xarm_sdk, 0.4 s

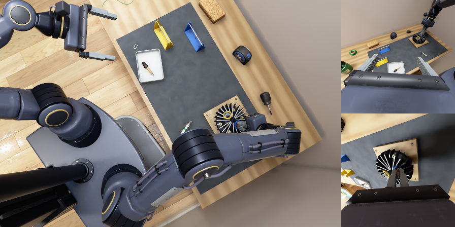R 536 -229 82, -7 40 -91, -29 -88 -37, 9. L 336 216 319, 68 -49 -54, -63 -77 -9, 110. Base. Camera 274 -144 990, 9 12 -99, 79 -61 0
right.set_servo_cartesian([535.7, -229.0, 82.5, -158.0, 10.1, -14.1])
right.set_gripper_position(70)
left.set_servo_cartesian([335.9, 216.3, 319.3, -171.0, -56.6, -46.7])
left.set_gripper_position(850)
base.move(0.0, 0.0, 0.0)

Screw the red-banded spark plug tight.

right.set_servo_cartesian([535.9, -229.0, 83.3, -159.7, 12.9, -21.4])
right.set_gripper_position(148)
left.set_servo_cartesian([336.0, 216.1, 319.3, -170.9, -56.6, -46.8])
base.move(0.0, 0.1, 0.0)
